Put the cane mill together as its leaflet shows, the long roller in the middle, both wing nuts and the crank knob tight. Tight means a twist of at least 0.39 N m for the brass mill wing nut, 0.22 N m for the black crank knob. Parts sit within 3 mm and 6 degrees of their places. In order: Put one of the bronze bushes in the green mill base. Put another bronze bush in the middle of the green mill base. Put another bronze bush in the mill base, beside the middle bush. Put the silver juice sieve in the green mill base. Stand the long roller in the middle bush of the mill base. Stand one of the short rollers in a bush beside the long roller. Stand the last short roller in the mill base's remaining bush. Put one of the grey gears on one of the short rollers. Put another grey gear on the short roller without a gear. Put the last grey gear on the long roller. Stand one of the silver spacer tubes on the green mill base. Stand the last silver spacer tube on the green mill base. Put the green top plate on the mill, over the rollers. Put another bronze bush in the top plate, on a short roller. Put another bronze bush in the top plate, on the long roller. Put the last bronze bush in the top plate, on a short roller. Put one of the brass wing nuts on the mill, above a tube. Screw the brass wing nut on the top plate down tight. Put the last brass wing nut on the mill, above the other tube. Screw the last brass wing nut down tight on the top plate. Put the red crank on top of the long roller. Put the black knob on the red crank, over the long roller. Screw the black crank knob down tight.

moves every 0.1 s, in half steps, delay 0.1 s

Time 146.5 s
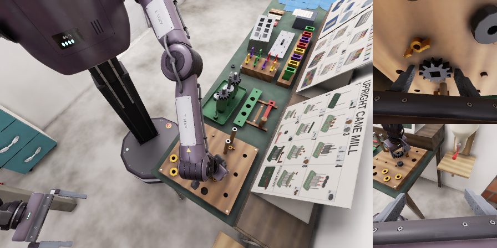C559 R409640258582557495494500400110e308552305 L519690311535589529435500576073e491581347

hold
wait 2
L498498506500500500475
hold
hold
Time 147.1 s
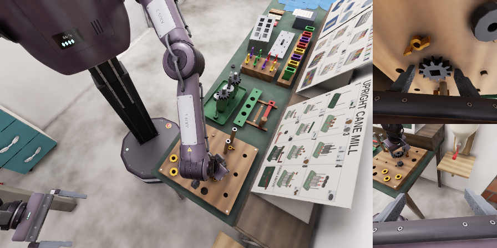C559 R409640258582557495494500400110e308552305 L519690311535589529435500576073e491581347

hold
hold
hold
L500494504
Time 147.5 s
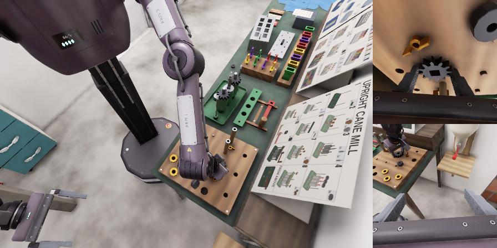C559 R409640258582557495494500400110e308552305 L519690311535589529435500576059e491581347

L500484504
L502472504
L502464506
L500454506
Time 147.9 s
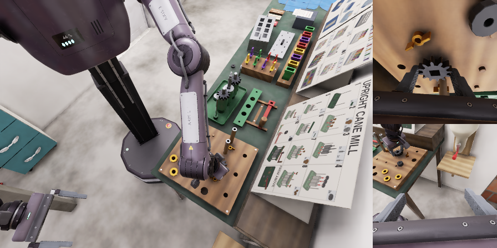C559 R409640258582557495494500400110e308552305 L520685311535589529435500576059e497577348

L500438504
L500420506500502500500
L502404510500506500500e550430510
L504396516500514500500e546410508
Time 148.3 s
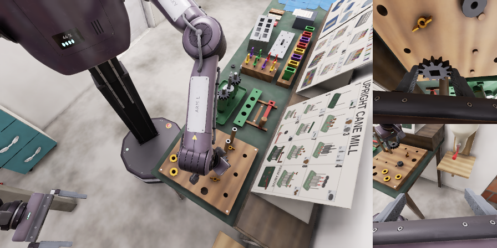C559 R409640258582557495494500400110e308552305 L520669311536589528437501578059e509564350

L508398526502522500500e540394514
L510414536502530500500e540410524
Re504504498 L512440540502534500500e538438536
L512464540502536500500
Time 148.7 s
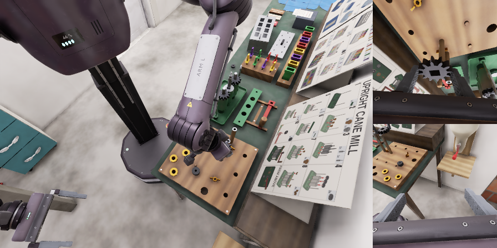C559 R409640258582557495494500400110e308552305 L521651318541589520456500590059e519544357

L512480538500536500500
L512488536500538500500
L510490538500538500500
L508490540500536500500
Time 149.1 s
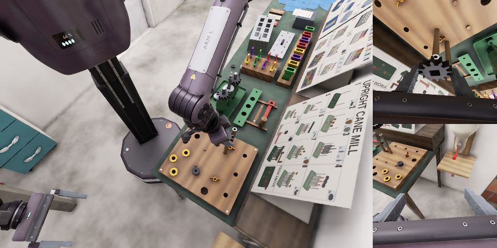C559 R409640258582557495494500400110e308552305 L524648326545589508483500599059e526539366

L510490538500536500500e530488552
L510492536500536500500
L510492538502536500500e532500566
L508490538500536500500e536514584
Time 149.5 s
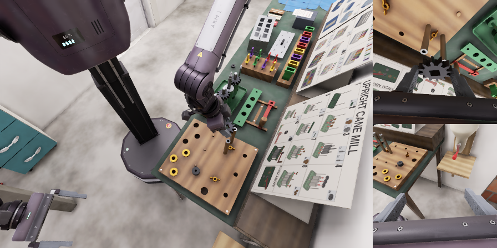C559 R409640258582557495494500400110e308552305 L526646333545589495511500599059e533537379

L508492538500536502500e534522596
L508492540500538500500e528528608
L508490538500538500500e518530618
L508490538500538500500e510532624
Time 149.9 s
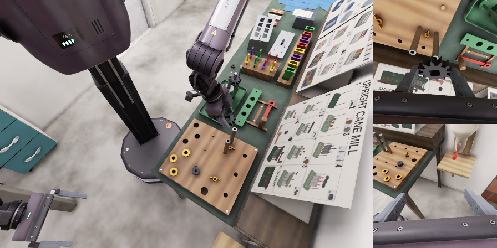C559 R409640258582557495494500400110e308552305 L528644341541589483539500592059e539542403

L506492538500538500500e496532628
L506490538498538500500e484522630
L508490538498538500500e472512626
L506490538500538500500
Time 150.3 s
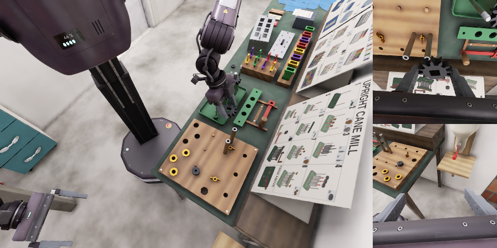C559 R409640258582557495494500400110e308552305 L529642349535589471563500578059e535548432

L506492540500538498500
L504492538500538500500
L504490538500538500500
L504490538500538500500
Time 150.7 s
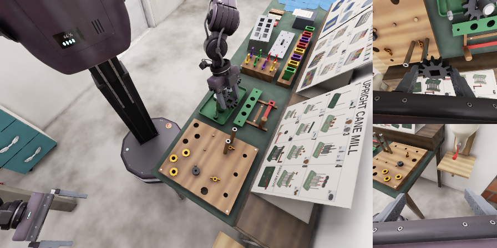C559 R409640258582557495494500400110e308552305 L531641358525589463582500557059e524551454

L504492540500538500500
L506492540500538500500
L504490540500538500500
L504490540500538500500
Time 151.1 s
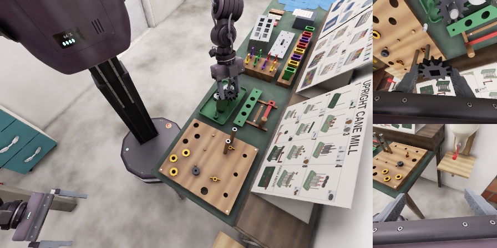C559 R409640258582557495494500400110e308552305 L532639366513589457595500531059e512551466

L504490540500538500500
L504492542500536500500
L504492540500536500500
L504492542500538500500
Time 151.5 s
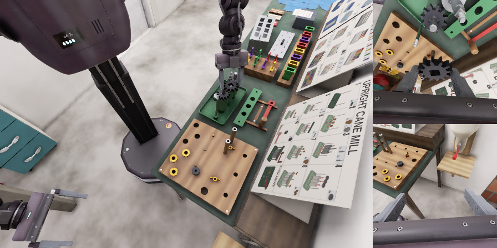C559 R409640258582557495494500400110e308552305 L533638375501589455600500503059e506549471

L504490540500538500500
L504490540500536500500e494496504
L504490542500536500500
L502492542500538500500
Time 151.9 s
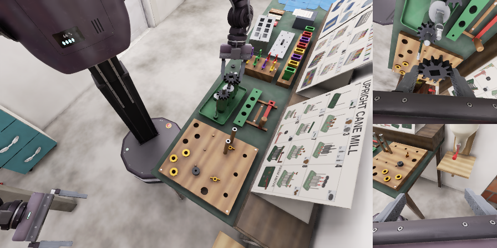C559 R409639258582557495494500400110e308552304 L534636384488589456597500474059e503547472

L502494542500538500500
L504494542500536500500
L504496542500534500500
L502502534500530500500e512498492
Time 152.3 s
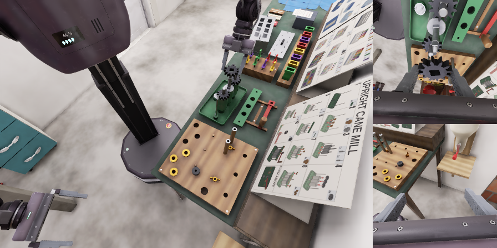C559 R409640258582557495494500400110e308552304 L535635393477589461586500449059e505544471

L500512520500518500500
L500514510500508500500
hold
hold
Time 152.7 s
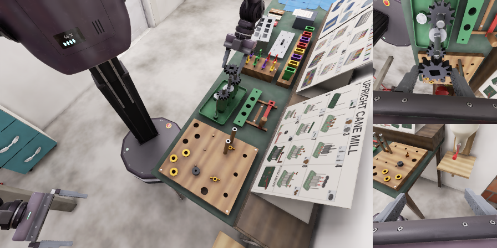C559 R409640258582557495494500400110e308553305 L535637395473589464581500441059e507544470

L498498502
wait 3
L498500498
L498500496
hold
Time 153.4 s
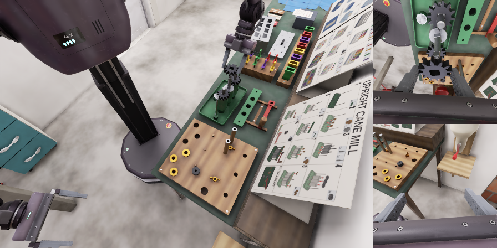C559 R409640258582557495494500400110e308553305 L535638395473589464581501441059e507544470

hold
L500500502500502498500
L502502504
L500512502
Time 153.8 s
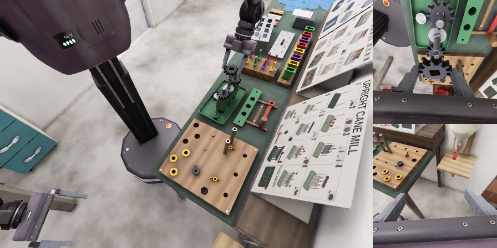C559 R409640258582557495494500400110e308553305 L535638395473589464580500440059e507544470

L498526502
L498544502
L500560502
L500568502
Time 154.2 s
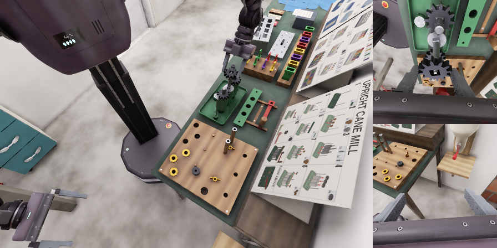C559 R409640258582557495494500400110e308553305 L536646395473589464580500440059e511545467

L500564502
L498548502
L498530502
L498520502e516496484
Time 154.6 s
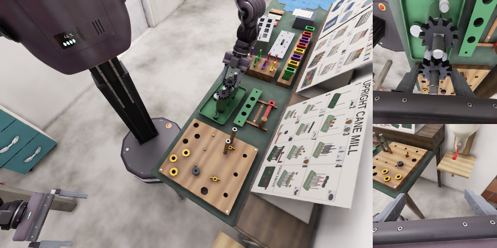C559 R409640258582557495494500400110e308553305 L536659395473589464580500440059e517546462

L498516502e516494486
L498516502e514496486
L498514502e512498490
hold
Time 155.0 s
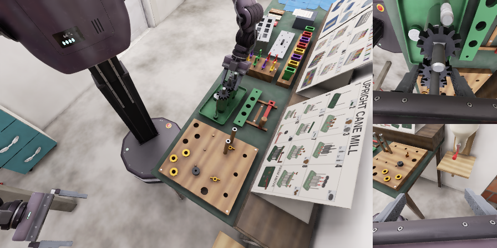C559 R409640258582557495494500400110e308552305 L536663395473589464580500441059e520545459

hold
hold
L498500500500502500513
hold
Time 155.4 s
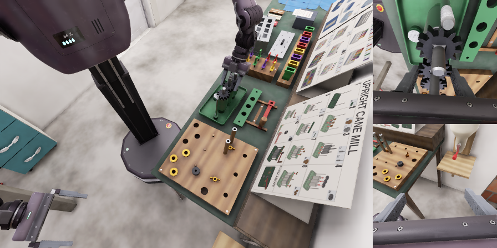C559 R409640258582557495494500400110e308552305 L536664395473589464580500440059e520545458

hold
hold
hold
hold
L500490502
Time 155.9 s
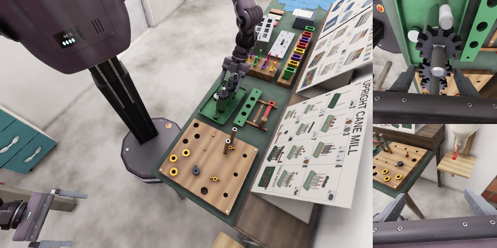C559 R409640258582557495494500400110e308552305 L536664395473589464580500440072e520545458

L500474502
L498456500
L496444494500498498500
L496442478502496498500
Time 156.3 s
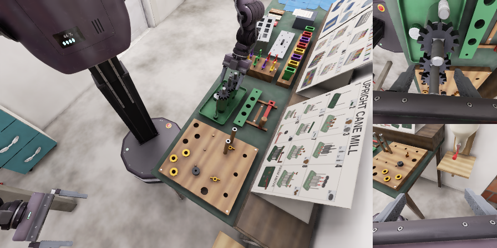C559 R409640258582557495494500400110e308552305 L536657395473589464580500440072e516543462

L496446450504494498500
L498462426506490496500
L496484412508488494500
L494498406510488494500
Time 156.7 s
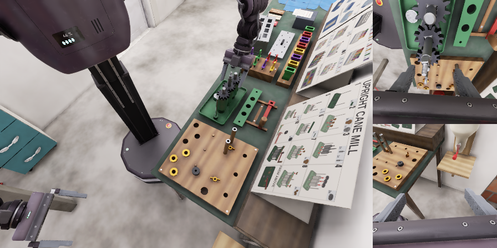C559 R409640258582557495494500400110e308552305 L535648382478591466584499445072e519544459

L496500404508488494500
L496500408508488494500
L494500408508488496500
L494500408510488496500
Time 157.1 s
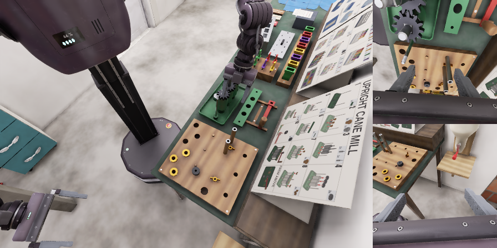C559 R409640258582557495494500400110e308552305 L535648361485594471588500453072e530549444

L494500408510488494500
L494510414508490494500e534512400
L494524426506490496500
L498530450504492498500
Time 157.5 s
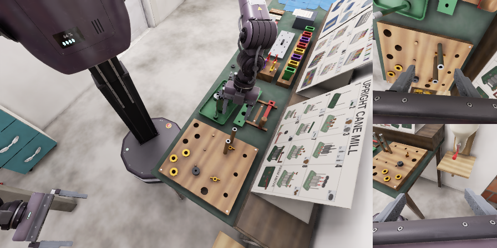C559 R409640258582557495494500400110e308552305 L534650341490597476592500461072e537552423

L496532480
L500522498500500498500
hold
hold
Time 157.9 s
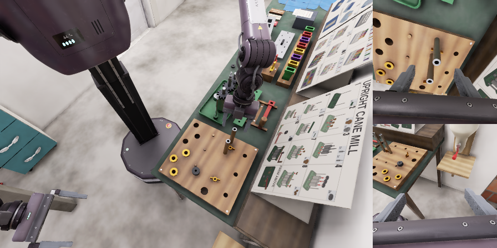C559 R409640258582557495494500400110e308552305 L533656336492597478593500463072e538554418

hold
hold
L502508500500500500460
L504518500500500502460
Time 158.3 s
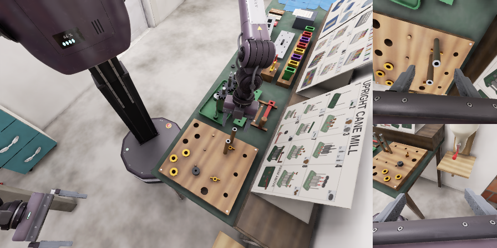C559 R409640258582557495494500400110e308552305 L534657336492597478593500463072e538554418

L502536500500500502460
L500548502
L500550502500500500474
L500542502
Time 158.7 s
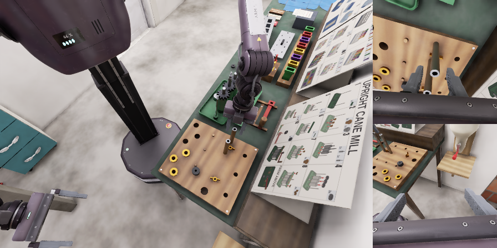C559 R409640258582557495494500400110e308552305 L534666336490597478593501463032e538558414

L498530502
L498520502
hold
L500502502
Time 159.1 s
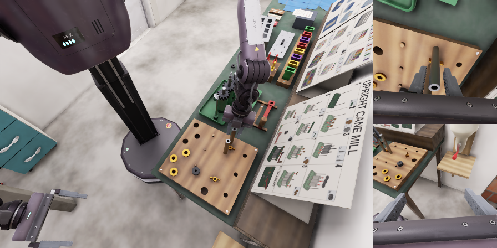C559 R409640258582557495494500400110e308552305 L534671336491597478593501463031e538560412

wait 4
L498498502500500500477
hold
L500498502
hold
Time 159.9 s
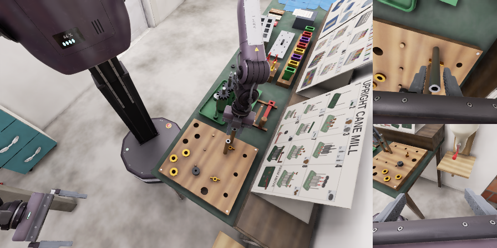C559 R409640258582557495494500400110e308552305 L534671336491597478593501463022e538560412

hold
hold
L500490502
L500476502
L498458502
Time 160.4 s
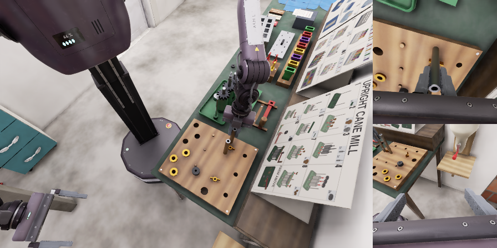C559 R409640258582557495494500400110e308552305 L534670336491597478593501463017e538559413

L498444502
L500434504
L500426510
L504426528
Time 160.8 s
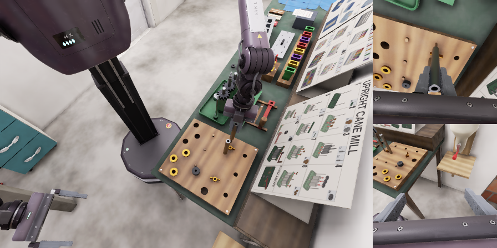C559 R409640258582557495494500400110e308552305 L534657337491597478593500463017e538554419

L510432552
L516444574
L518458588
L518468592
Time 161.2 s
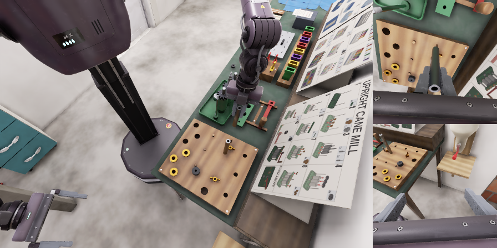C559 R409640258582557495494500400110e308552305 L537644349491597478593500463017e534549436

L518472594500500500500
L520472592
L520472592
L518470592e452496564
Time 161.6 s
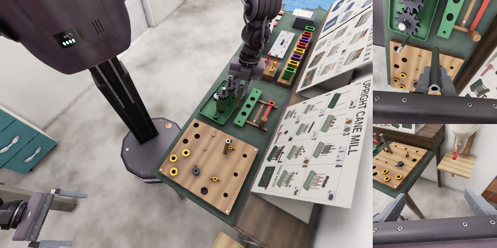C559 R409640258582557495494500400110e308552305 L541638369491597478593500463017e524546454

L518470592
L518472592
L518472594
L520470594500498500500e450466540
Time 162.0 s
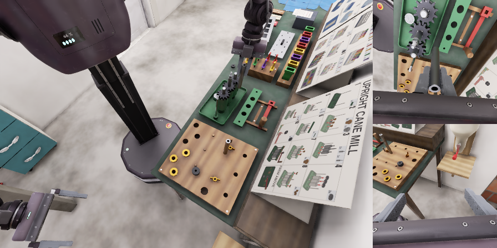C559 R409640258582557495494500400110e308552305 L546632390491597478593500463017e512545466

L520470594e456452528
L518474590e460450522
L516478584e466458514
L514490566e476480512
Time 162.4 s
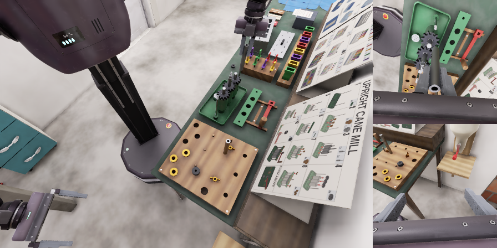C559 R409640258582557495494500400110e308552305 L550626410491597478593500464017e502535472

L508506536
L502512514
L498508504
hold
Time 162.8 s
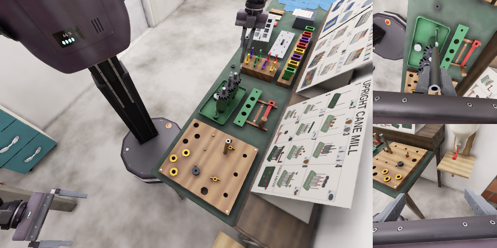C559 R409640258582557495494500400110e308552304 L552627417491597478593500464017e501534473

hold
hold
hold
hold
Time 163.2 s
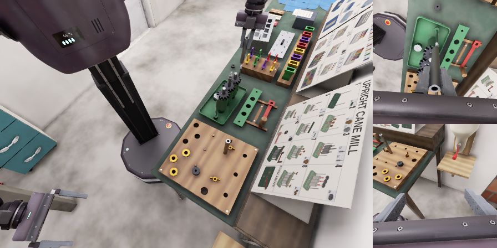C559 R409640258582557495494500400110e308552305 L552627417491597478593500464017e501534473

L502500498
L502502498502502498500
L500504500
L500506500
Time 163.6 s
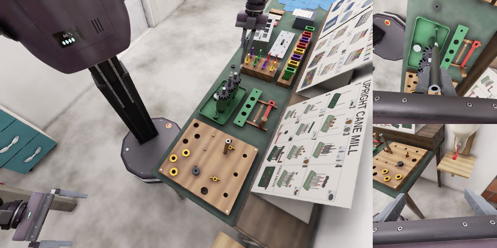C559 R409640258582557495494500400110e308552304 L552628416491597479593500463017e502534472

L498508502
L498508502
L498508502
L498506500
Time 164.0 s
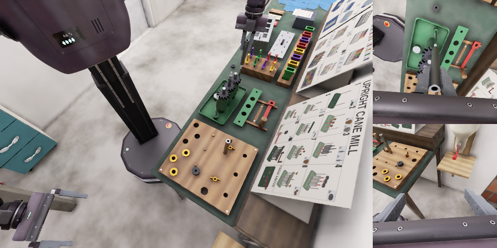C559 R409640258582557495494500400110e308552305 L552630416492597479593500463017e502535472

L498506500
L498508502
L496508502
L498508502
